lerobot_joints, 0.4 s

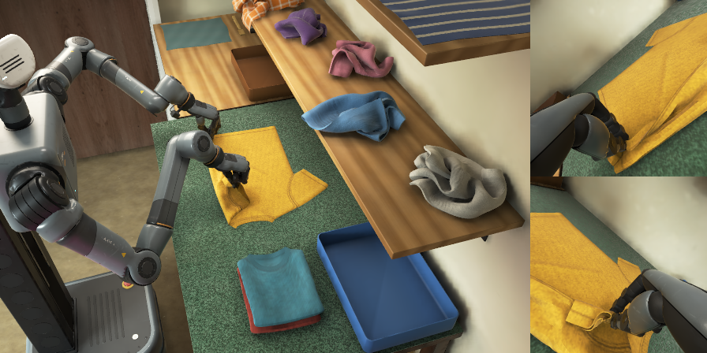R joints 30 17 -35 113 6 -98 46, 567 -55 60, 2 0 -100, 100 1 2, 0, tips 14 41 124, 24 53 126, 6 45 64, -14 42 56. L joints 39 83 -55 129 42 -56 65, 548 230 38, 2 -1 -100, -100 10 -2, 0, tips 14 -42 124, 24 -50 125, 6 -52 125, -13 -47 121. Torso joints 509. Base. Camera 345 -1099 1070, 21 70 -68, 95 -30 -2
{"right_j1.pos": 30.5, "right_j2.pos": 17.5, "right_j3.pos": -35.1, "right_j4.pos": 113.2, "right_j5.pos": 6.4, "right_j6.pos": -97.6, "right_j7.pos": 46.2, "right_grip.pos": 0, "right_thumb_x.pos": 14.4, "right_thumb_y.pos": 40.9, "right_thumb_z.pos": 124.1, "right_index_x.pos": 24.0, "right_index_y.pos": 53.1, "right_index_z.pos": 125.5, "right_middle_x.pos": 5.6, "right_middle_y.pos": 44.9, "right_middle_z.pos": 63.6, "right_ring_x.pos": -13.5, "right_ring_y.pos": 42.5, "right_ring_z.pos": 56.3, "left_j1.pos": 39.1, "left_j2.pos": 83.1, "left_j3.pos": -55.2, "left_j4.pos": 129.0, "left_j5.pos": 41.9, "left_j6.pos": -55.6, "left_j7.pos": 64.9, "left_grip.pos": 0, "left_thumb_x.pos": 14.4, "left_thumb_y.pos": -42.0, "left_thumb_z.pos": 123.5, "left_index_x.pos": 23.8, "left_index_y.pos": -50.5, "left_index_z.pos": 124.9, "left_middle_x.pos": 5.6, "left_middle_y.pos": -51.9, "left_middle_z.pos": 125.0, "left_ring_x.pos": -12.6, "left_ring_y.pos": -47.3, "left_ring_z.pos": 121.4, "t1.pos": 508.8, "forward.pos": 0.0, "left.pos": 0.0, "turn_left.pos": 0.0}

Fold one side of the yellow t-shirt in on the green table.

{"right_j1.pos": 31.2, "right_j2.pos": 17.2, "right_j3.pos": -35.3, "right_j4.pos": 107.1, "right_j5.pos": 5.9, "right_j6.pos": -92.5, "right_j7.pos": 46.6, "right_grip.pos": 0, "right_thumb_x.pos": 17.7, "right_thumb_y.pos": 53.1, "right_thumb_z.pos": 119.7, "right_index_x.pos": 23.0, "right_index_y.pos": 38.9, "right_index_z.pos": 119.7, "right_middle_x.pos": 5.6, "right_middle_y.pos": 44.4, "right_middle_z.pos": 64.0, "right_ring_x.pos": -13.4, "right_ring_y.pos": 42.4, "right_ring_z.pos": 56.6, "left_j1.pos": 39.4, "left_j2.pos": 81.1, "left_j3.pos": -55.9, "left_j4.pos": 127.0, "left_j5.pos": 41.2, "left_j6.pos": -55.6, "left_j7.pos": 64.4, "left_grip.pos": 0, "left_thumb_x.pos": 21.7, "left_thumb_y.pos": -76.2, "left_thumb_z.pos": 105.5, "left_index_x.pos": 21.9, "left_index_y.pos": -28.1, "left_index_z.pos": 114.4, "left_middle_x.pos": 5.6, "left_middle_y.pos": -39.9, "left_middle_z.pos": 118.9, "left_ring_x.pos": -12.1, "left_ring_y.pos": -47.3, "left_ring_z.pos": 121.4, "t1.pos": 508.8, "forward.pos": 0.0, "left.pos": 0.0, "turn_left.pos": 0.0}
